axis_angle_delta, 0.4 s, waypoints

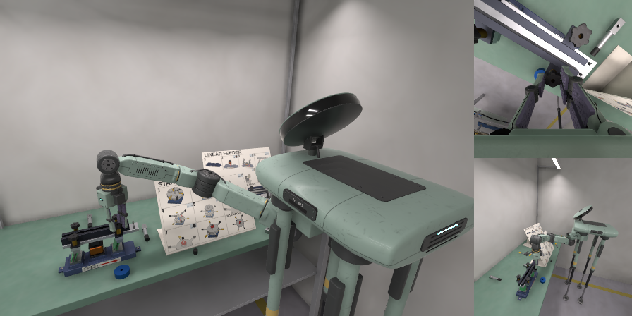R 487 589 1025, 0 0 -100, 50 -87 0, 26. Base. Camera -422 581 1580, 83 -44 -33, -46 -89 3

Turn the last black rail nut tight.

position: 0.1 -0.1 -0.2; rotation: 0.00 0.00 -1.00 47.2; gripper: 0.0
